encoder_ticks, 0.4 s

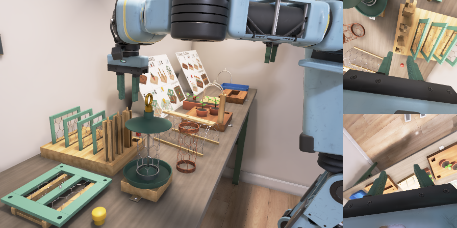R joints 130 66 -108 130 105 -90 61, 330 -290 1122, 0 -1 -100, -1 100 -1, 66. L joints 105 65 -97 87 92 -87 -50, 479 451 1037, 0 0 -100, 95 31 0, 36. Torso joints 507. Base. Camera -74 914 1225, 60 -73 -32, -76 -65 4
3527,2803,822,3523,3240,1021,2740,66,3237,2783,947,3038,3095,1058,1483,36,507,0,0,2048

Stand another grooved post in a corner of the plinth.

3527,2803,822,3523,3240,1021,2740,66,3235,2789,949,3032,3094,1057,1491,36,507,0,0,2048
